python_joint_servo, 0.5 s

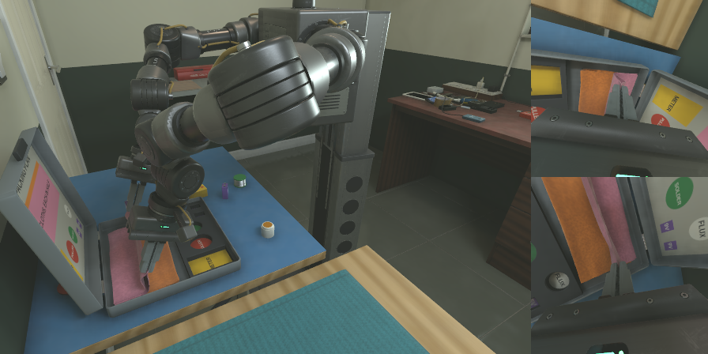R joints 90 -14 -113 74 -49 -16 -101, 555 165 873, 37 31 -88, 91 9 41, 3. L joints 97 55 -122 118 -56 -32 69, 508 385 870, 41 9 -91, 89 19 42, 2. Torso joints 741. Base. Camera 399 891 1329, -23 -84 -49, -96 26 0
right.servo_j([1.572, -0.251, -1.979, 1.299, -0.851, -0.276, -1.759])
right.gripper.move(0.003)
left.servo_j([1.694, 0.962, -2.138, 2.067, -0.972, -0.565, 1.209])
left.gripper.move(0.002)
torso.move(0.741)
base.move(0.000, 0.000, 0.000)

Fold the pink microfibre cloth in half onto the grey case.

right.servo_j([1.496, -0.235, -2.022, 1.445, -0.843, -0.433, -1.676])
right.gripper.move(0.006)
left.servo_j([1.559, 0.974, -2.166, 2.160, -0.906, -0.744, 1.237])
left.gripper.move(0.000)
